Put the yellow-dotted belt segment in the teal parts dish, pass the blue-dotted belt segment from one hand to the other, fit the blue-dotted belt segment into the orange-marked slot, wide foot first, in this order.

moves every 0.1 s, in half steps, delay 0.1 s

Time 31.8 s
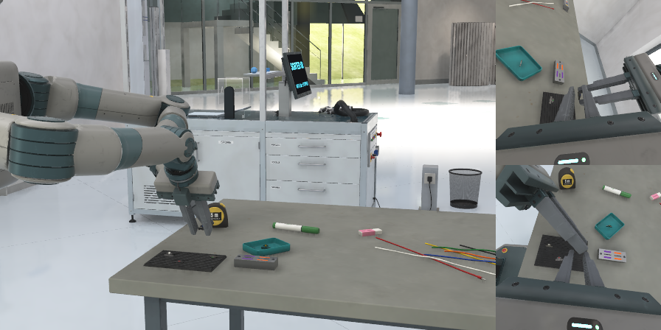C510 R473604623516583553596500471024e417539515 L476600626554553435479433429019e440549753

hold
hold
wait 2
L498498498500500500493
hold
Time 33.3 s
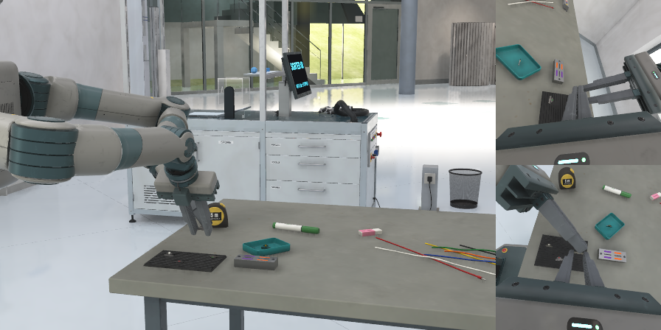C510 R473604623516583553596500471032e417539515 L476601625554553434479433429001e440550753

R498498500500500500500
hold
hold
R493510487e496502494 L503486510
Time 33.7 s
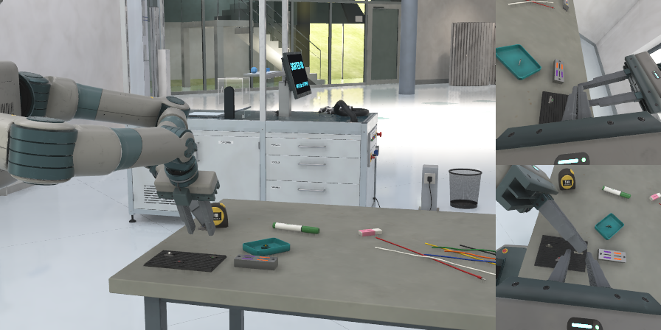C510 R473604623516583554596500471038e417539515 L476601625554553434479433429001e440550753

R490516471 L511476517504500498500
R481500443 L527482512513500493500
R476474422 L542498499527500490500
R470452406 L555512486535498487500e549458436
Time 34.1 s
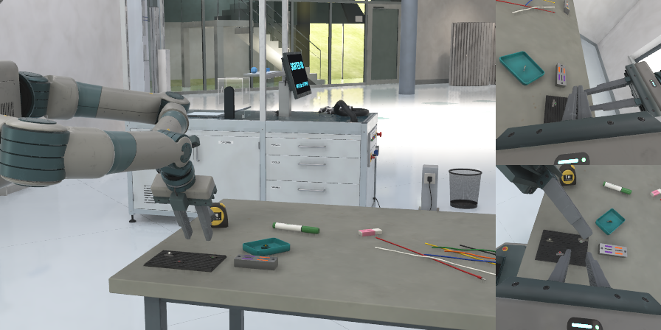C510 R471605617516583553596500471038e414539512 L479599628555554437478436426001e440547754

R468442402 L563516483539498487500e552454424
R468438402 L563518483539498485500e549460416
R471442410 L563518483539498485500e545464414
R479458437 L561518483539498485500e543466408
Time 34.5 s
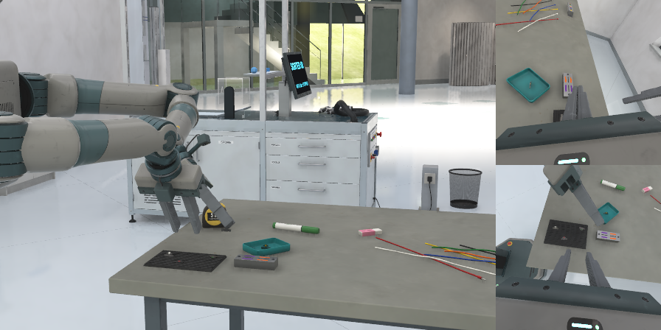C510 R466596599517583554596500471038e403534498 L490602624561562451473457414001e449539742

L563516485539498485500
L563518485539498487500
L563516487539498487500
L555520488535498487500e525480410
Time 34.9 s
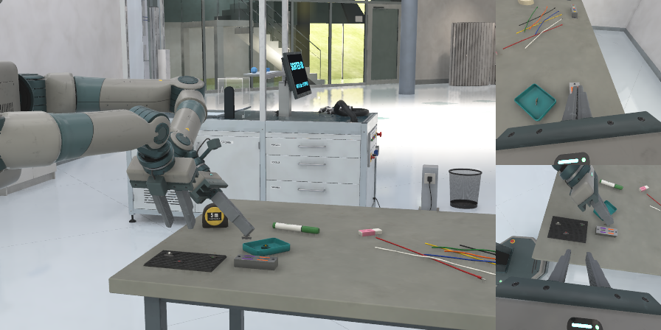C510 R464592593516583554596500471038e397532493 L502606621567567467471482406001e455534727

Re504496504 L543526491531498487500
L528534494519500492500
L514536497
L504530502
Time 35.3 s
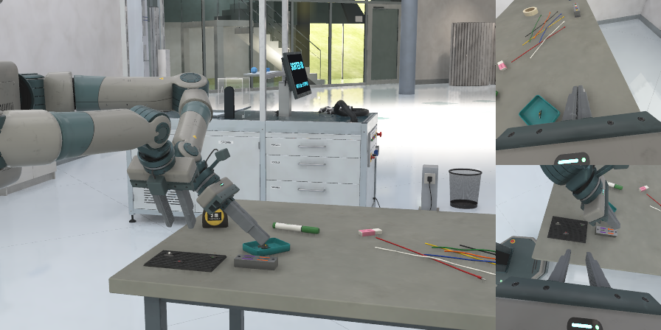C510 R464592593516583554596500471038e397531493 L510611619571567478471500404001e459531713

hold
L498502500
hold
hold
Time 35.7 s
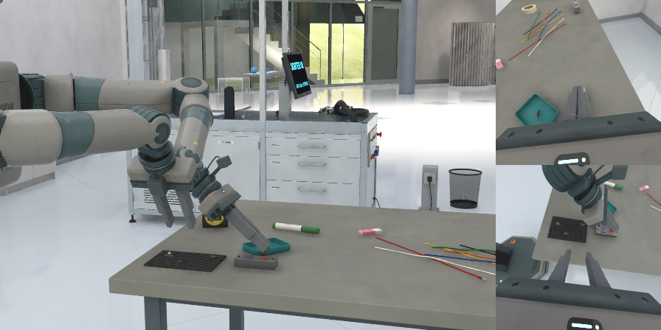C510 R464592593516583554596500471038e397531493 L510614619571567478471500404001e459534712

hold
hold
R498498502
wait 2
L498502502
R498498502 L500504504
L500508504
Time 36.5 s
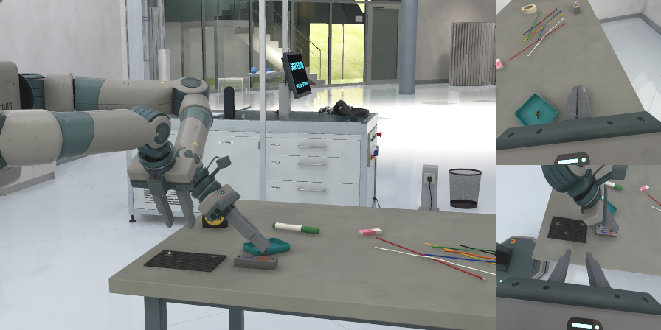C510 R464592593516583554596500471038e397531493 L510614619571567478471500404001e459534712

L500506504
L498506502
L498504502
L498504502
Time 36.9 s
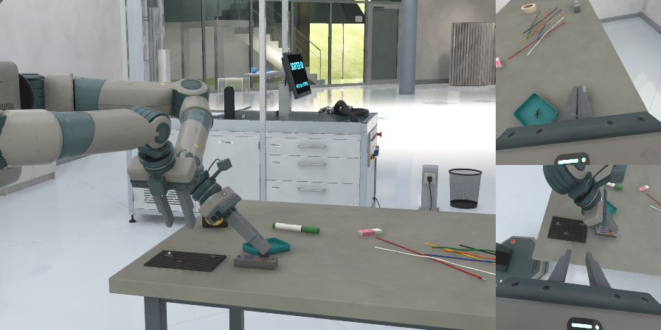C510 R464592593516583554596500471038e397531493 L510616620571567478471500404001e459535712

L498504502
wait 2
L498502500
hold
L496502498
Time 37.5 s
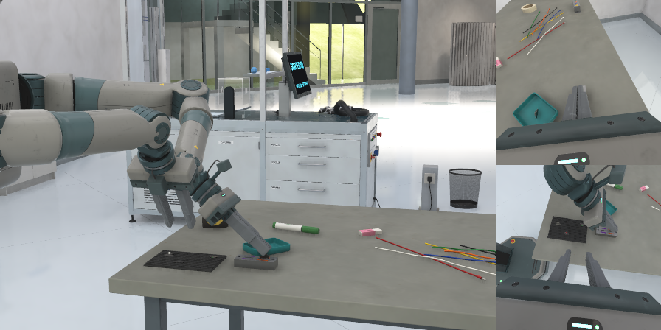C510 R464592593516583554596500471038e397531493 L510616620571567478471500404001e459536712

hold
L494502496
hold
L494504496
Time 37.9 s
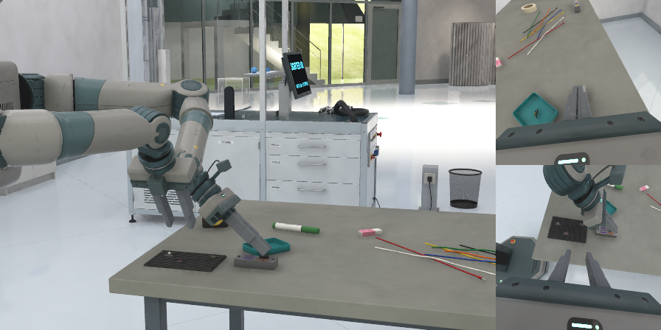C510 R464592593516583554596500471038e397531493 L510616619571567479471500404001e459536712

hold
hold
L496498496500500500500
hold
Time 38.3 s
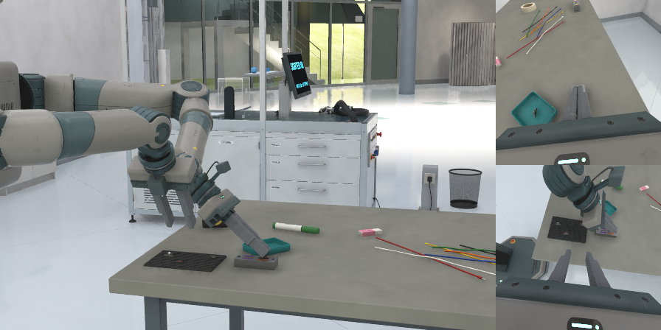C510 R464592593516583554596500471038e397531493 L510617619571567479471500404001e459537711

hold
L498498500
L498498502
L498500504500500504500
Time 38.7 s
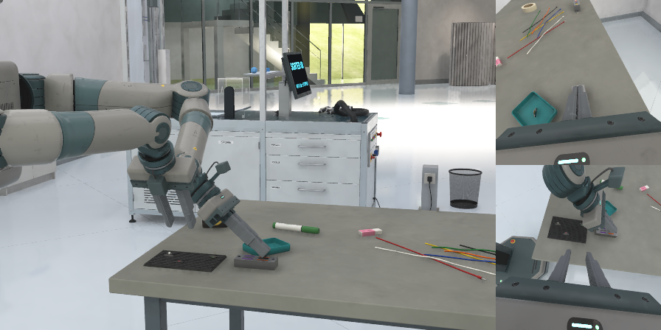C510 R464592593516583554596500471038e397531493 L510617619571567479472500404001e459537711

L498502504500500506500
L500502502500500506500
L500504502
hold
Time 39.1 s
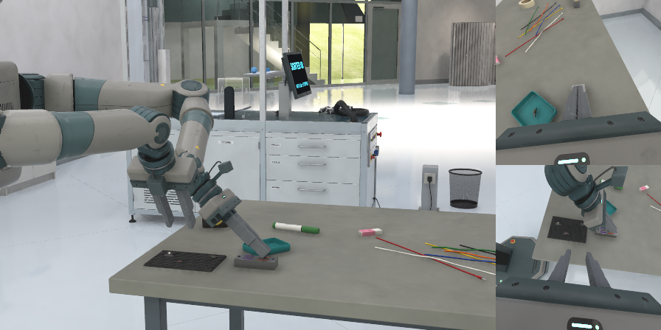C510 R464592593516583554596500471038e397531493 L510617619569569479471500404001e459536711

hold
L498502502500500500518
hold
hold
hold
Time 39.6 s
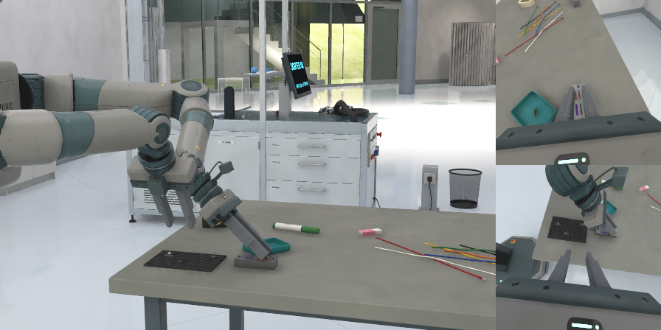C510 R464592593516583554596500471038e397531493 L510618619569569479471500404019e459536711

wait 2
L496482502
L494464502e500476502
L477444508e500458506
L457434513e497454514
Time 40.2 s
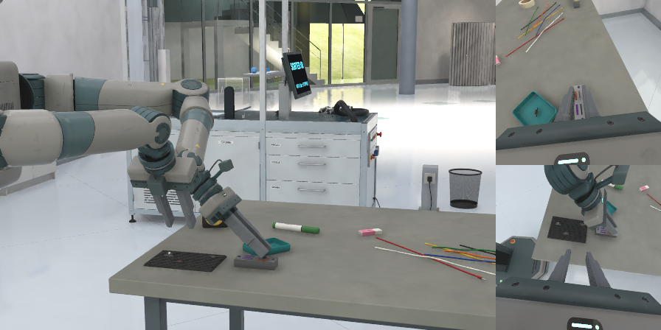C510 R464592593516583554596500471038e397531493 L510616620569569479471500404019e459535712

L439428519
L435426521
L453448516
R498498502 L475474508
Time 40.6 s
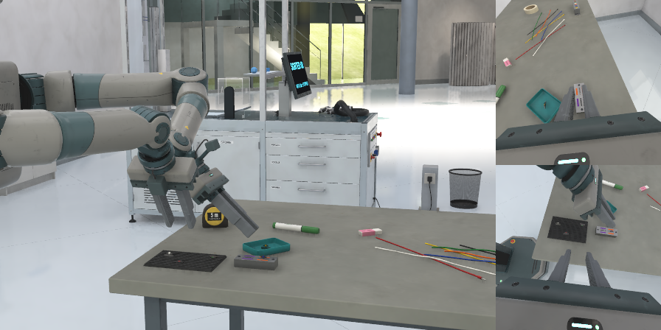C510 R464592593516583554596500471038e397531493 L501604622569569479471500404019e458527716

hold
hold
hold
L498496502
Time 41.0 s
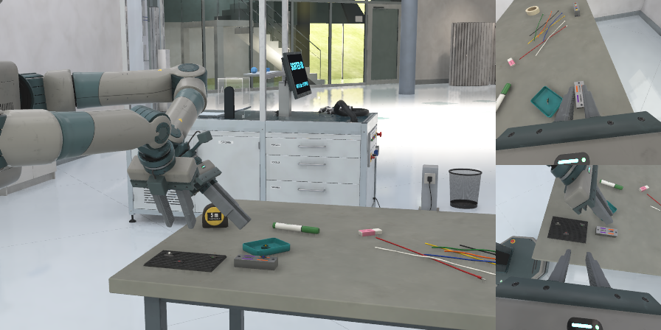C510 R464592593516583554596500471038e397531493 L498601623569569479471500404019e458525717

hold
hold
hold
hold
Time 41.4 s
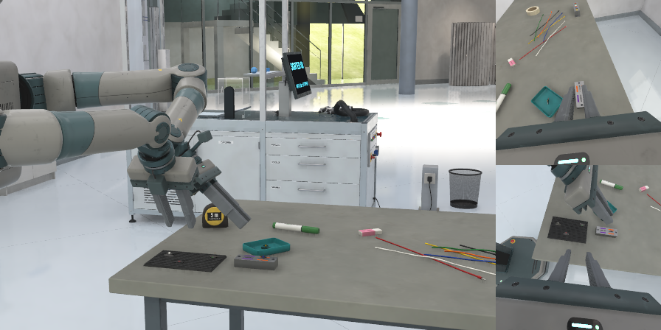C510 R464592593516583554596500471038e397531493 L498600623569569479471500404019e458525717

hold
hold
hold
hold
